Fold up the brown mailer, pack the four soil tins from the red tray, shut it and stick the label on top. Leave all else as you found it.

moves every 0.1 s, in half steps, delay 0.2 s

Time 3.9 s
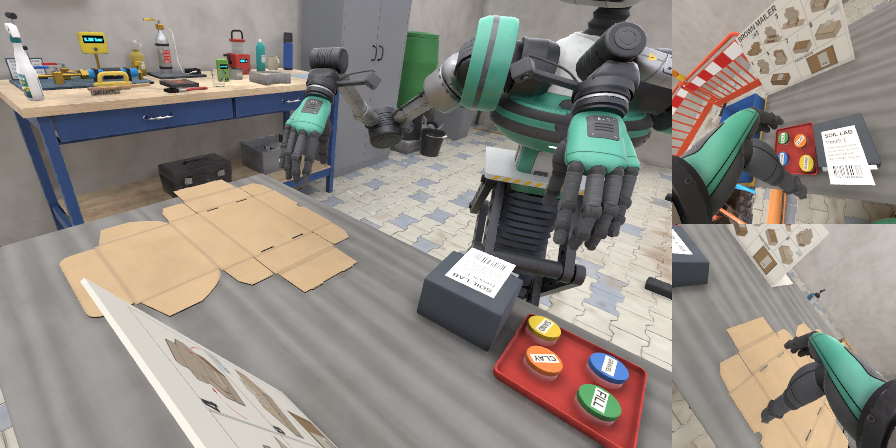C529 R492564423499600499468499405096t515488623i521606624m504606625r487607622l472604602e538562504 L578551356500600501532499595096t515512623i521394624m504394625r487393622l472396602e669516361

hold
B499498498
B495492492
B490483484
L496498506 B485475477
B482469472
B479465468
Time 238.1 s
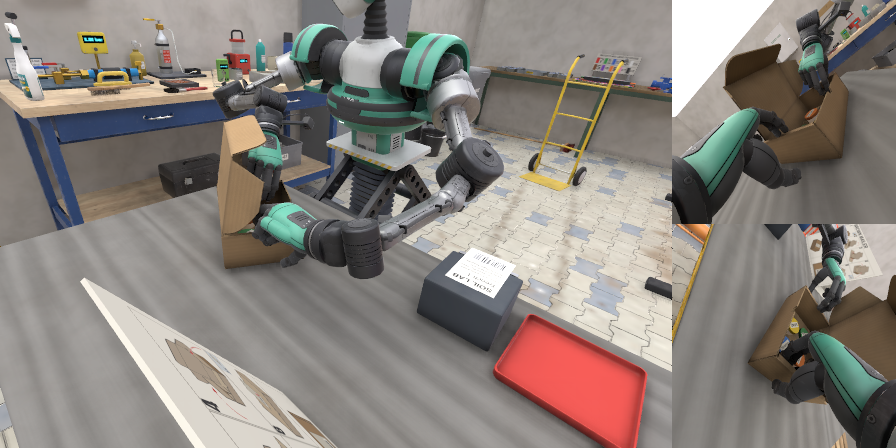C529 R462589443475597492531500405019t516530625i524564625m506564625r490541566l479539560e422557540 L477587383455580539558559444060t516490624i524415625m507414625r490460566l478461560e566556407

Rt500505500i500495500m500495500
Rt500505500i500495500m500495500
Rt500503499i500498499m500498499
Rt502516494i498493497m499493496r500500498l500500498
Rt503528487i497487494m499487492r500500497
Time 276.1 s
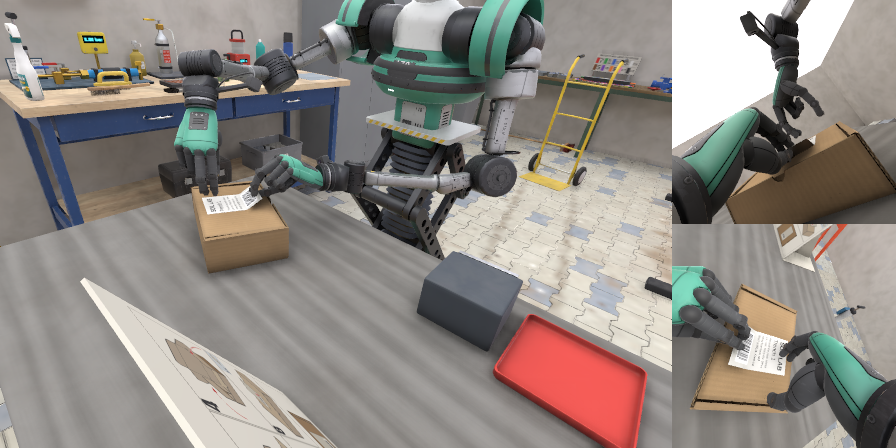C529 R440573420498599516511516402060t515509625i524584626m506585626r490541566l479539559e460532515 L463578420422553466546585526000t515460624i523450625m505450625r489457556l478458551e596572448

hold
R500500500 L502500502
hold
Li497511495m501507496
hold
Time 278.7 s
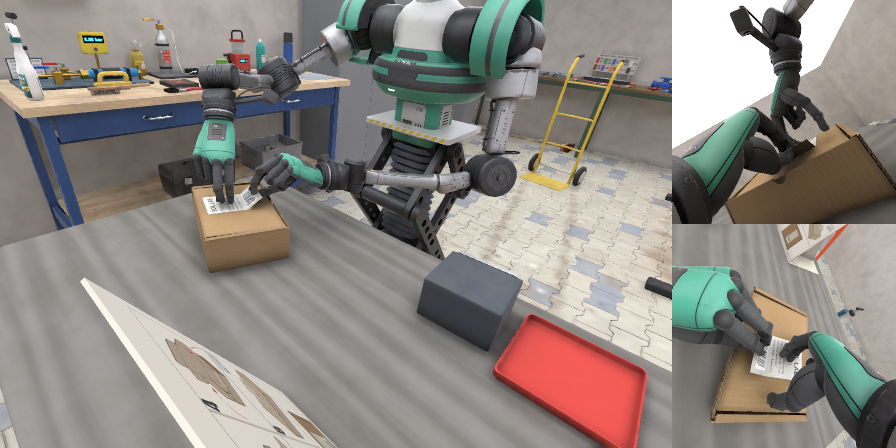C529 R447578421498599512510513401059t515509625i524583625m506583625r490541566l479539559e461537520 L463577420422553466546585526000t514462624i522450625m507449625r489457556l478458551e596572448

Ri501503500m501504501 L506494500t501505499i499492500m500492500r500501501l500501501
L514494504t501511499i500487500m500487500r500502504
Rm501505501 L520492508t501513499i502486501m500486501r500501503l501502505
Rm500506502 L528492513t501510499r500501507l501501503
Ri499505501 L532494515t502506499l501501506
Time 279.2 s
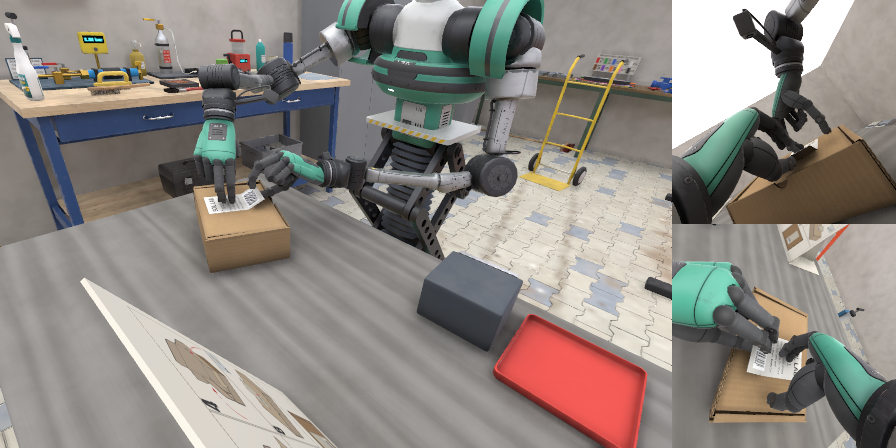C529 R448578421498599513511513401058t515509625i525583625m508582625r490541566l479539559e461537520 L464576420422553466546585526022t514475624i522438625m507438624r490459559l478459552e597572448

Rm499507502 L536496517500500500500r500501505
Ri498505500m498508502 L538498517t501501499r500500502l501501504
Ri498506500 L528500511t500497500i500499500r500500501
Ri498505500m498507502 Lt499494501l500500501
Ri498504500 Lt499494501
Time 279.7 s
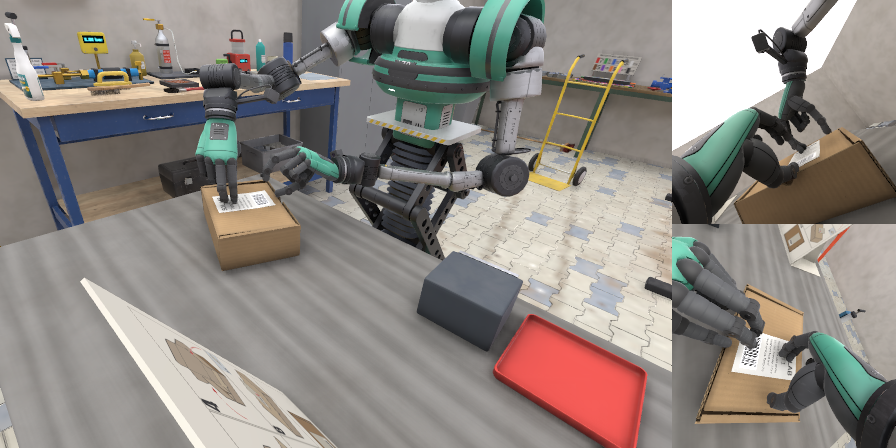C529 R449578422498599513511513401060t515509625i525584626m507584625r490541566l479539559e461537520 L472575424422552466546585525035t516482623i523432626m507431625r490460566l479461559e604572450

Rm499506502
hold
Lt500499500
L494504496
Ri500502500 L492506494
hold
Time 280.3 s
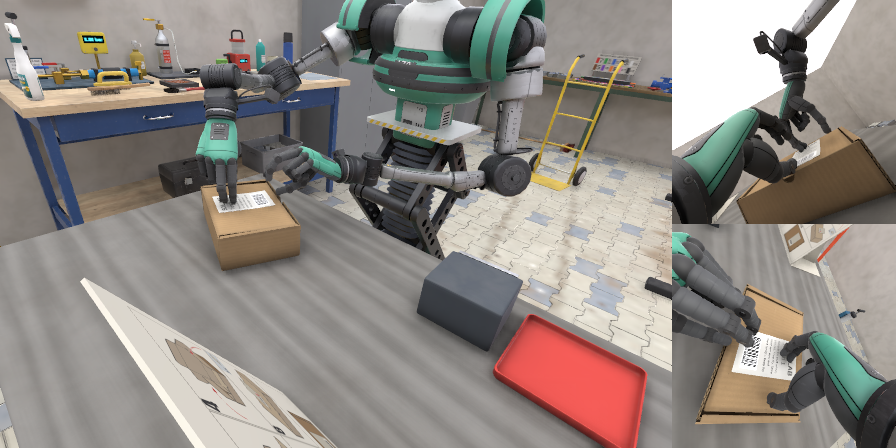C529 R449578422498599512511513401061t515509625i523586626m506584625r490541566l479539559e461537520 L472575424422552466546585526030t515476624i523431626m507431625r490460566l478461560e605572450

Ri500501500
hold
hold
R494504504i500501500m500507502 L520484492t500504500i500496500m500495500
R498486506i499500500 L544466485t500510500i500490500m500490500
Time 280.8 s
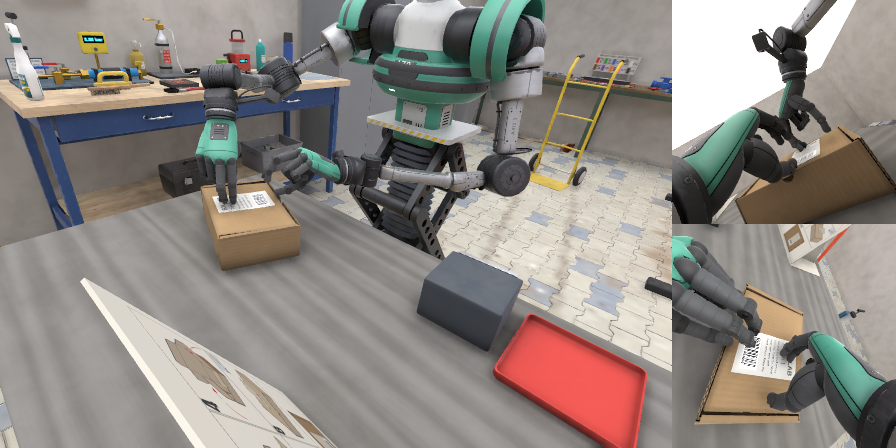C529 R449578421498599512511513401061t515509625i524586625m506584625r490541566l479539559e461537520 L472575424422552466546585526029t515476624i523431626m507431625r490460566l478461560e605572450

R516482510i500499500e492490508 L563462465t500510500i500490500m500490500e565478465
R540484517502500500500i500498500m500501500 L569466445t500507500e569470455
R550496521502498500500m500495499 L573468434e569464455
R546508519m500494498 L573468434e569460461
R528520511 L571468431e567458467
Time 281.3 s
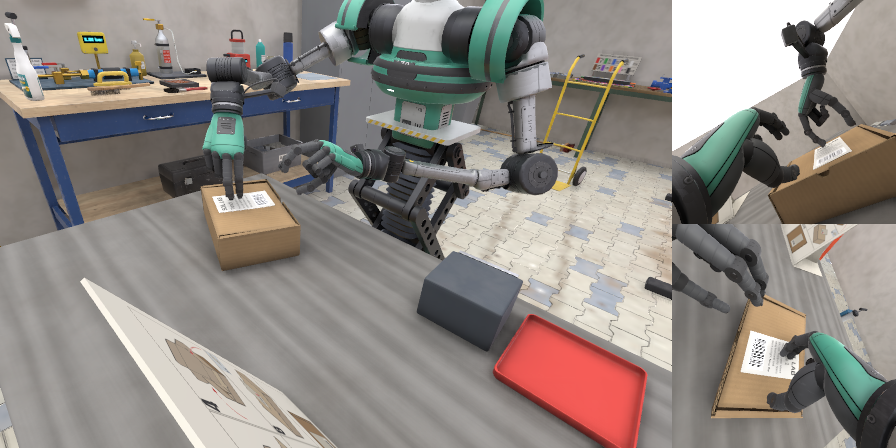C529 R453575424498599515511515402064t515509625i523585625m506590627r490541566l479539559e459536522 L485568415422553466546585526050t515486624i523420626m507420625r490460566l478461560e617568444

R512530504 L563472435e559460475
R502522502 L539482459
R502512502 L514494484
R504496506i501501500
R512480508m501501501 L498502500
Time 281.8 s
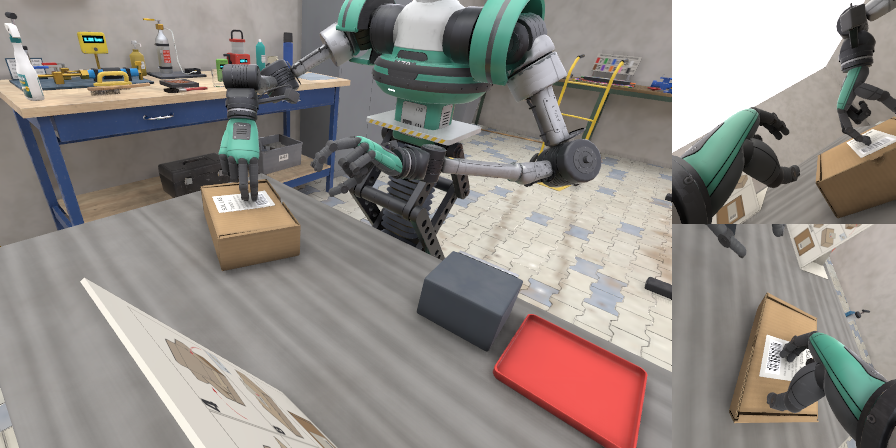C529 R459578426498599514511514402060t515509625i523583625m506584625r490541566l479539559e460539525 L500561401422552466546585525051t515486624i523420626m507420625r490460566l478461560e632558436

R526480513i501501500
R536494517
R530518515
R514528506
R502522502m499500500
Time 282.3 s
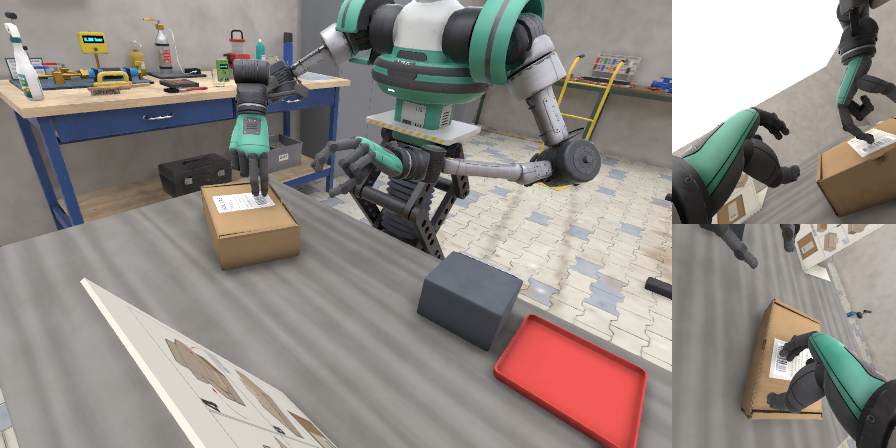C529 R464576429498599516511516402061t515509625i524585625m507585626r490541566l479539559e460540527 L500561401422552466546585526051t515486624i523420626m507420625r490460566l478461560e632558436

R500514502
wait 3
Rm500502501
L500498500
Rm500503501 L502498500
hold
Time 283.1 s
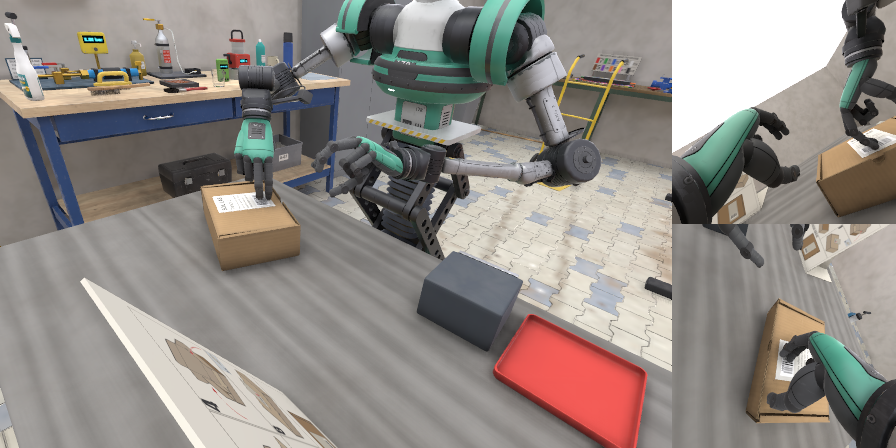C529 R465578429498599514511514402060t515509625i524584625m506583625r490541566l479539559e460541528 L500561401422552466546585526051t515486624i523420626m507420625r490460566l478461560e632558436

hold
Ri500501501
R498508502t500497500i500504501m500506502
R498486504t500492500i500511500m500514501
R494460508t500492500i501513500m500516501
R479440528i500507499m500511499
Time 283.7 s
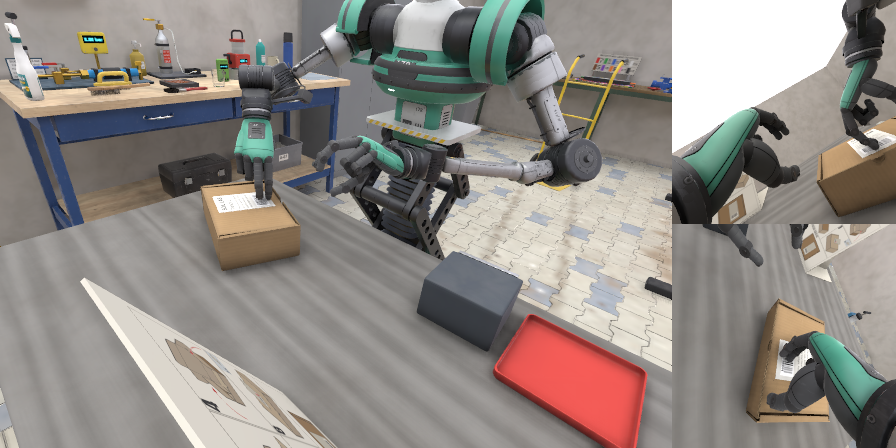C529 R465578430498599514511514402063t515507625i523585626m506585625r490541566l479539559e460541528 L500561402422552466546585526051t515486624i523420626m507420625r490460566l478461560e632558436

R465438553i500500499m500499499 L500500500
R457440571m500495500
R452444577i500498500m500496500
R452446577m500498500
R455450571
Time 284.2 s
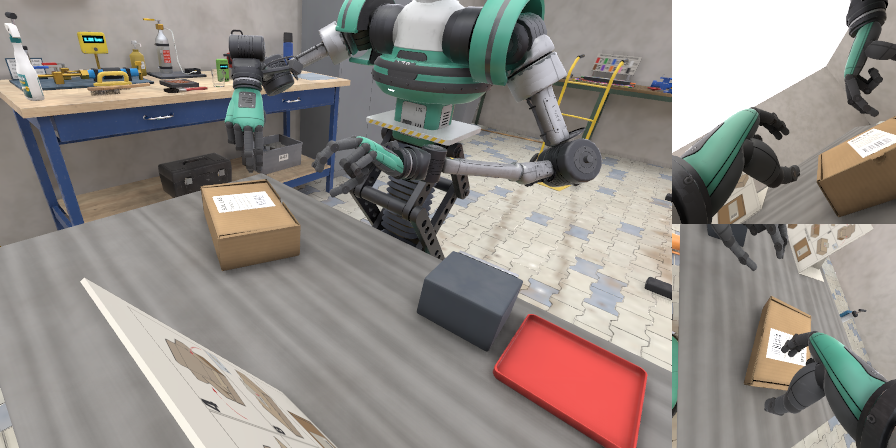C529 R458564441498599515511515402079t515500625i524594625m506595626r490541566l479539559e456536536 L500561401422552466546585526051t515486624i523420626m507420625r490460566l478461560e632558436

R471468545
R490488518
hold
hold
hold
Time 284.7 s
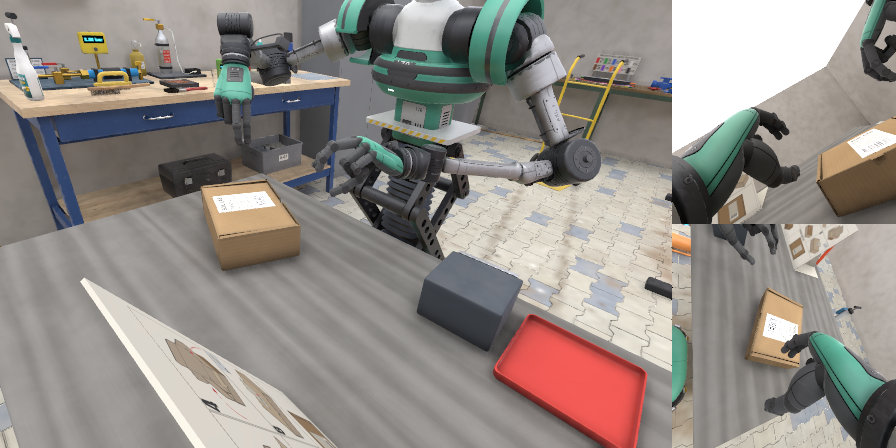C529 R451556453498599515512516402078t515500625i524593625m506594625r490541566l479539559e453532547 L500561401422552466546585526051t515486624i523420626m507420625r490460566l478461560e632558437

hold
hold
hold
hold
hold
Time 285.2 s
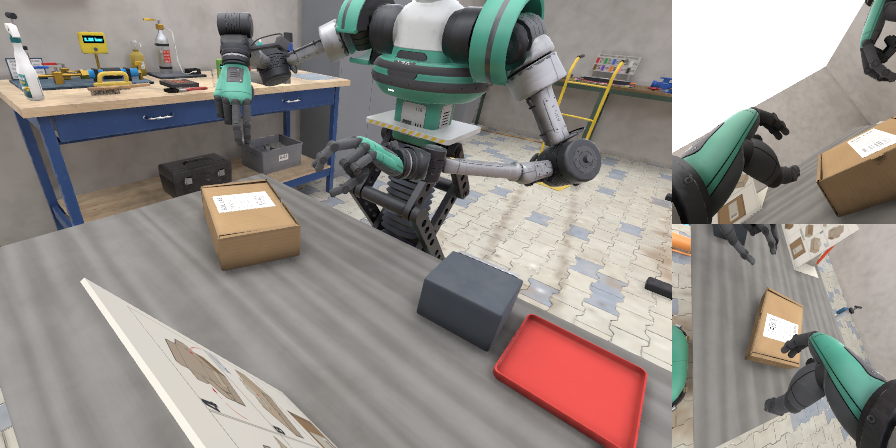C529 R451556453498599516512516402078t515500625i524593625m506594625r490541566l479539559e453532547 L500561401422552466546585526051t515486624i523420626m507420625r490460566l478461560e632558436

hold
hold
hold
hold
hold
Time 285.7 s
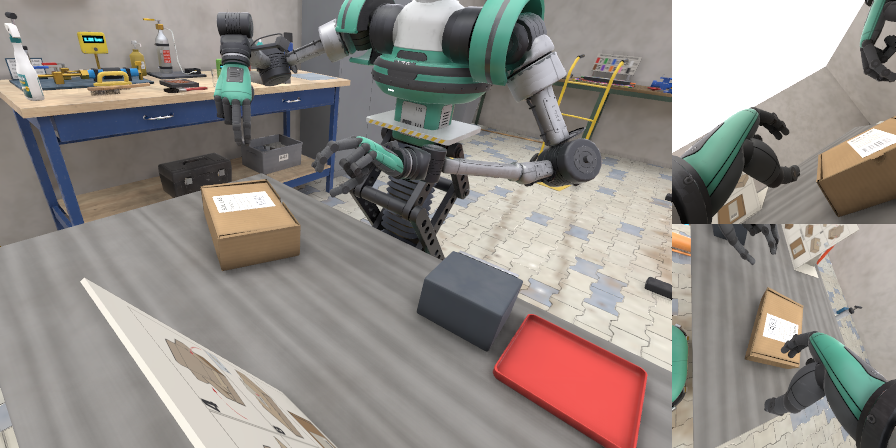C529 R451556453498599516512516402078t515500625i524593625m506594625r490541566l479539559e453532547 L500561401422553466546585526051t515486624i523420626m507420625r490460566l478461560e632558437

done
